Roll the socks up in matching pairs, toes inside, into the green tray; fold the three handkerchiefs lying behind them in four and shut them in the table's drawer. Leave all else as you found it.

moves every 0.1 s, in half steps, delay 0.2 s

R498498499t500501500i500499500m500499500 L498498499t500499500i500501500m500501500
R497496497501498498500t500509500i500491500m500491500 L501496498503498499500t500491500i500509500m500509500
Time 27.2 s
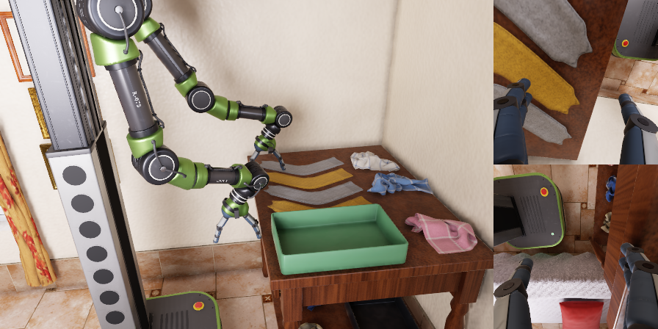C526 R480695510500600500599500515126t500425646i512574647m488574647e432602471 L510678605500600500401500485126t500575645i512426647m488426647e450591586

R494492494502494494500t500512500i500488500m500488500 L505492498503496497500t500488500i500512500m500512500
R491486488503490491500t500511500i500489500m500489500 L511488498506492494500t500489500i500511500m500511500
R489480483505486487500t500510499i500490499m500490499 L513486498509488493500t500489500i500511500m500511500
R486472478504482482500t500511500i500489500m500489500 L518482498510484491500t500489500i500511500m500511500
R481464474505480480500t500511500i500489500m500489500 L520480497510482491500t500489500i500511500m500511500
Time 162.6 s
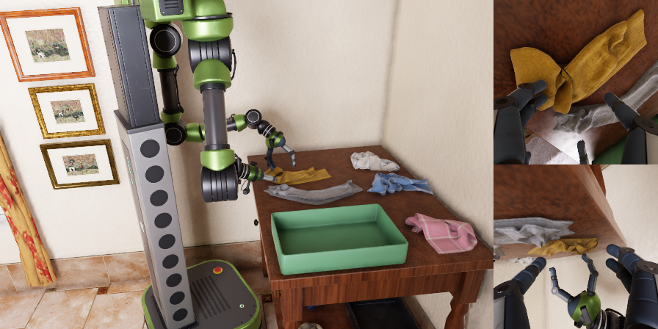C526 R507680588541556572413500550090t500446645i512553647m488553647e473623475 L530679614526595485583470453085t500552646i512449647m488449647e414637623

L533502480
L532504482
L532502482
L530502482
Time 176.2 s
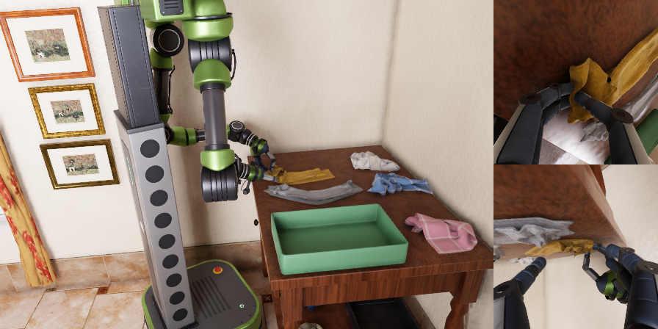C526 R507680588541556572413500550090t500446645i512553647m488553647e473623475 L516691625541588477577453457000t500506641i512490645m488490645e400635616

L504482497518500530500
L504480497520500535500
L504480497520500535500
L506480499520500535500
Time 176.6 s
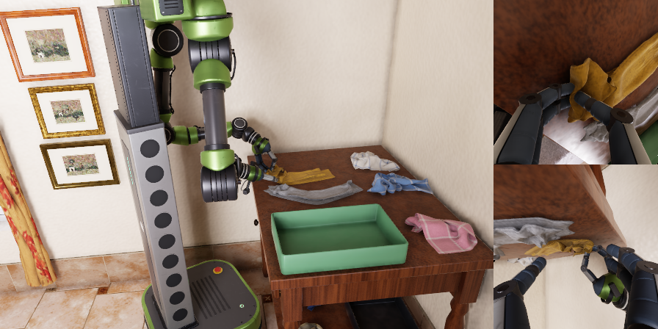C526 R507680588541556572413500550090t500446645i512553647m488553647e473623475 L516689625532593482581464454000t500506641i512490645m488490645e402635618

L506480499520500535500
L506480497522500537500
L507482495522500537500
L507482495522498537500
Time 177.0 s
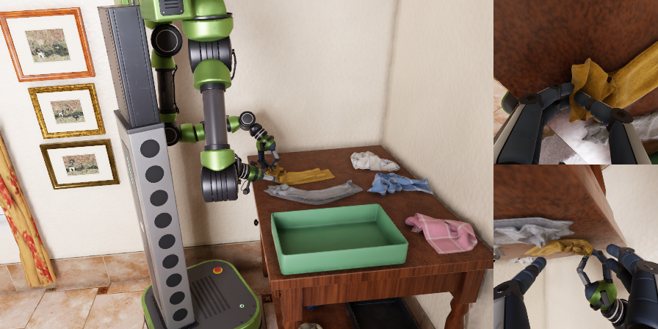C526 R507680588541556572413500550090t500446645i512553647m488553647e473623475 L517687624513599492586485451000t500506641i512490645m488490645e409637621

L507482495522498537500
L507482495522498535500
L509484495522498535500
L509484493520496535500
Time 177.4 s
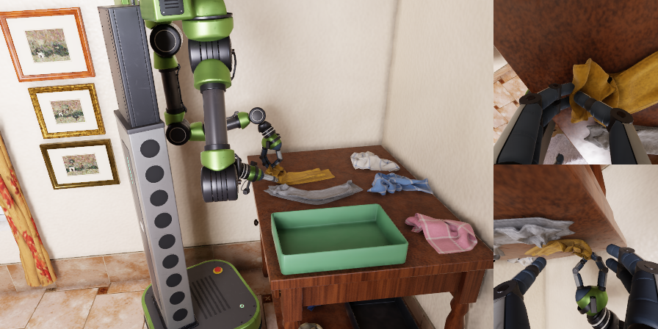C526 R507680588541556572413500550090t500446645i512553647m488553647e473623475 L517684624494600504587507451000t500505641i512490645m488490645e420637623

L509484493520496537500
L509484491520496537500
L509484491522498535500t500480488
L509486491520498533500
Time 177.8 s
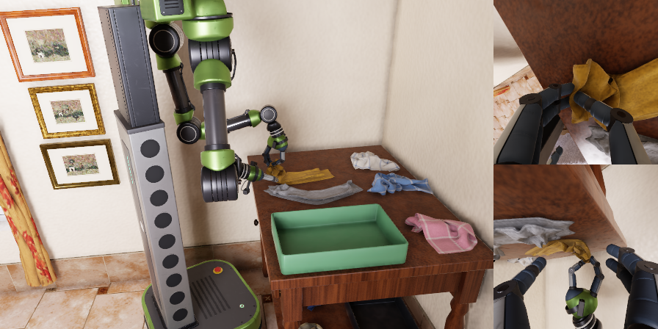C526 R507680588541556572413500550090t500446645i512553647m488553647e473623475 L518682623475596515584529454000t500505641i512490645m488490645e432636623

L507488493517498526500
L505490495510498517500
hold
L498496500502500504500
